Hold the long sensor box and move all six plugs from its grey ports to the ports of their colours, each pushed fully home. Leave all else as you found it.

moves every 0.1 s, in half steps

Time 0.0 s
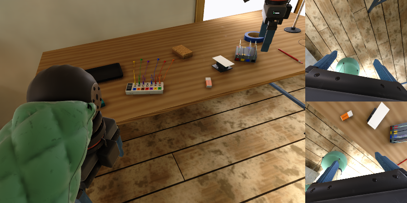C541 R591576408500600500533500594110e716501395 L469591298500600500533500594110e476554173

R501496498 L501498498
R488498499
R467498498501498498500
R446500500500496497500
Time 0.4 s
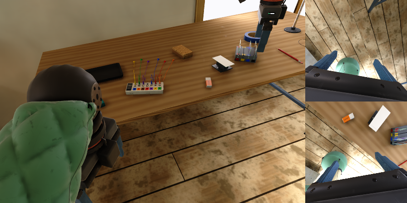C541 R586576409501600500532500595110e712501397 L469591298500600500533500594110e476554173

R433502501500494497500
R427504502500494497500e417552568 L502496497
R433504501501494498500e421548559
R443504501501494498500e427548551
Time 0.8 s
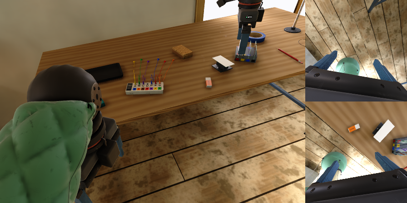C541 R572578410504600500528499596110e698509409 L469592298500600500533500594110e476553173

R447502499501496498500e432552547 L502496497
R446504500498496499500e429542540 L503496500
R443508501498494499500e425500523 L505498513502500504500
R442510503500494497500e421464507 L510498524503500507500
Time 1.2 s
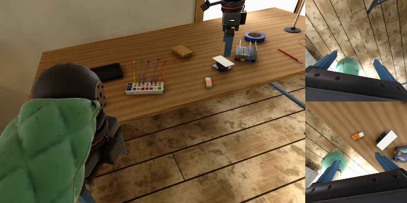C541 R559580410506600499524499597110e685515416 L469592300498600500533500594110e476553174

R438508500501494498500 L512496531503500507500
R431510500501494498500 L518498550505500511500
R420514502500494497500 L525498575507500517500
R412520503500494497500 L534500590508500520500e504488587
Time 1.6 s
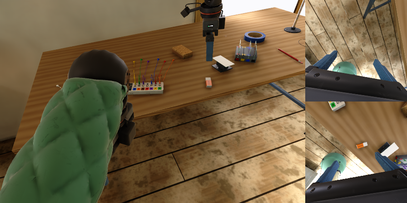C541 R544583411509600499520499598110e667505415 L473592312489599504533500594110e476552183

R402524503500492497500 L537500600508500523500
R400524502500492497500 L539502604508500523500
R397526503500490497500 L540504605510500524500
R400526502500490497500 L537504603510498524500e520492603
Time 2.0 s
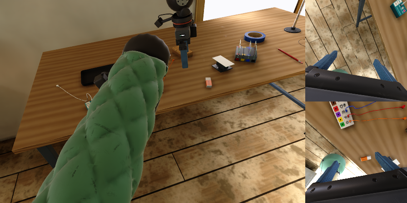C541 R522590412512599499514499599110e641498412 L481593335472596509533501595110e478549202

R398528501500492497500 L539504604510500524500e525492609
R402530503500492497500 L539504604510500524500e529496607
R404534503500492497500 L538508601510500524500e533498605
R410534502501492498500 L538510601508500523500e539498607
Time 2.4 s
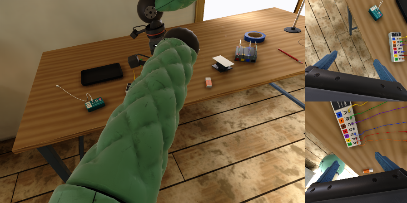C541 R501598414516599498508500600110e616499407 L489595357457589514532501595110e484546224

R423532501501492498500 L538512601508500523500e544504607
R438526500 L539514604510500524500e548510608
R458518500500496500500 L536516602510500524500e552512603
R472512497 L536520602510500524500e558518605
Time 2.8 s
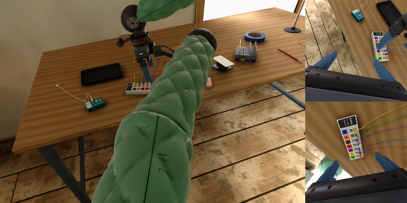C541 R489604414517598499504500600110e600503404 L496600380442579519532501595110e494545245

R486508500500498500500 L531524598510500524500e562522603
R494502498 L528526591508500523500e563526597
L522530580508500520500e558532583
L513530558508500516500e545536561
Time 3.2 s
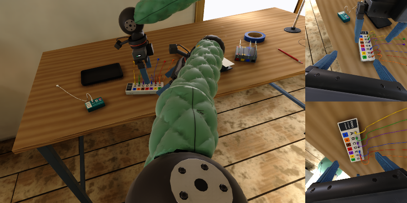C541 R488605414517598499504501600110e597504403 L502606399431569522531500595110e506548264

L506526539506500512500e535532547
R500496497 L503520524504500508500
R500496497 L499512512
L499506504500500503500
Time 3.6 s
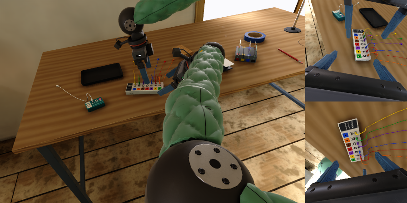C541 R487605414517598499504500600110e597504403 L502611404428565524531500595110e511551270

hold
hold
L501496496
R502496497
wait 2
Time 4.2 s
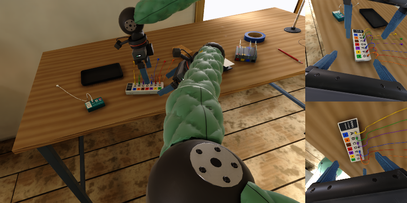C541 R488605414517598499504500600110e597504403 L502611404427564524531500595110e511551270

R502492497 L501494496
R503492495
L501494496
hold
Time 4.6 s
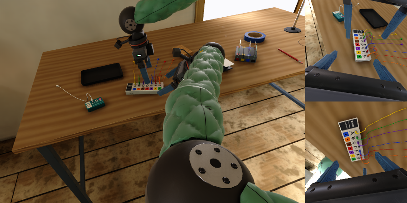C541 R488605414517598499504500600110e598504403 L502610404427564524531500595110e511551270

hold
R498498499500504500460 L504506508
R496502499502510501460 L504518518502498501500
R492506501502516501460 L496532517503496500500
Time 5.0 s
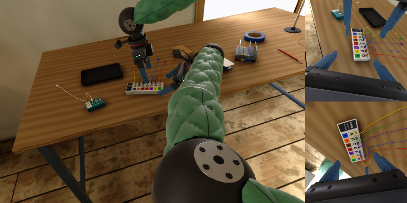C541 R487605414517599499509500600089e597504403 L502613406427564523530500595110e512553272

R489510502500520500460 L485540511501496498500
R488510499500518500460 L478534506e514536518
R491508499500516500460 L479522505502498501500e514524515
R496502499500512500474 L486512502502498501500
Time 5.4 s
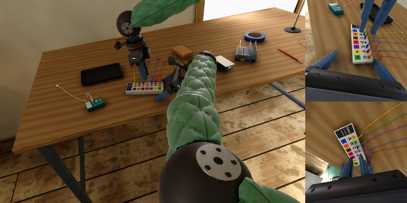C541 R484608415517598496522500598013e594506402 L497621408427564522528499596110e514558274

R496500499500508500500 L493504500502498501490
R498500499500506500500 L498502496500498500500
R498498499 L499498494500498500470
L499498492498498499500
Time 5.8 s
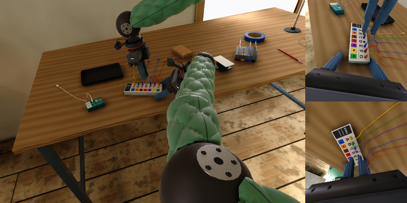C541 R484609415517598495525500597013e593506402 L496622408426564521527499596080e514559274

L500498493497498500482
L500496493
hold
hold
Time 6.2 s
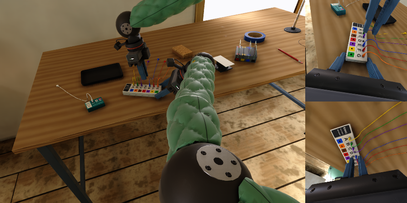C541 R484609415517598495525500597013e593506402 L496622407426564520526500597062e514559274

L501496498500500500484
hold
hold
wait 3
R500514493502494501500 L502500497
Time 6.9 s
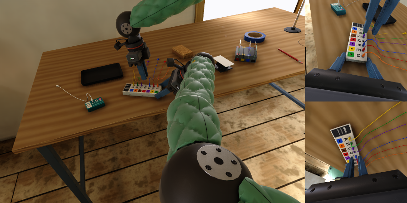C541 R484609415517599495525500597013e593506402 L496622407426564520526500597060e514559274

R501530488502490501500 L502502497501500498500
R515530489501492498500 L501504498
R530516489 L501506498500500497500
R525512493
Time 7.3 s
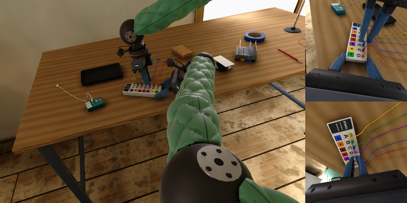C541 R487615413517598497520499598013e594507403 L496622407426564520526500597060e514559274

R512512497
R502510497
R501504498
hold
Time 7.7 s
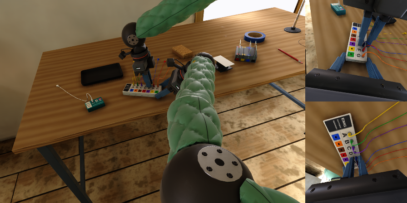C541 R488617413517598497520500598013e594508403 L496622407426564520526500597060e514559274

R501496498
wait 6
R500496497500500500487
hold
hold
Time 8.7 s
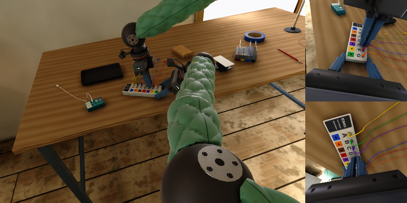C541 R488617413517598497520500598005e594509403 L496622407426564520526500597060e514559274

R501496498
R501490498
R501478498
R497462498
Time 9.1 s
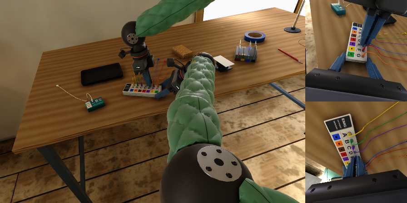C541 R488615413517598497520500598005e594508403 L496622407426564520526500597060e514559274

R488450499499502502500
R475456504500506500500
R458464507500510500500
R445478505500512500500e444544489
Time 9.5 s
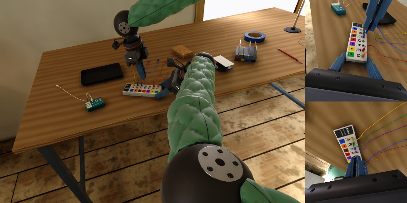C541 R481607414517598495525500597005e591507401 L496622407426564520526500597060e514559274

R438488505502512501500e437556489
R445500495502514501500
R457506474500514500500
R472514463500510500500
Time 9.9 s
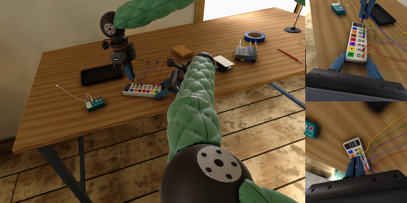C541 R470608411517598494534500594005e582512398 L496622407426564520526500597060e514559274

R486522468500506500500
R497520480500504500500
R501512491
R501502496
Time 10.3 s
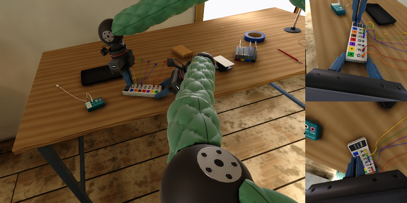C541 R469612408517598493537500593005e579514397 L496622407426564520526500597060e514559274

hold
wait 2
R501498498
R501502498502500501500
R501506498
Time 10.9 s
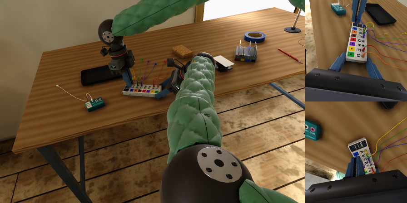C541 R468613408516598494536500593005e579514397 L496622407426564520526500597060e514560274

R503508500
R504508498
R502508497
R500508497
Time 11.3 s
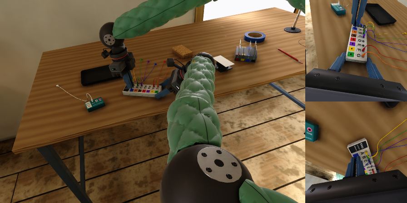C541 R469615408516599494536500593005e579515397 L496622407426564520526500597060e514560274

R501508498
R501508498
R501512498
R501514498
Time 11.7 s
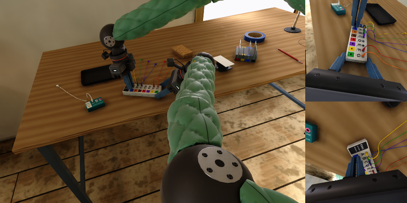C541 R469616408516598494536500593005e578516397 L496622407426564520526500597060e514560274

R501518498
R501520498
R501498498 L501498498500500500500
hold
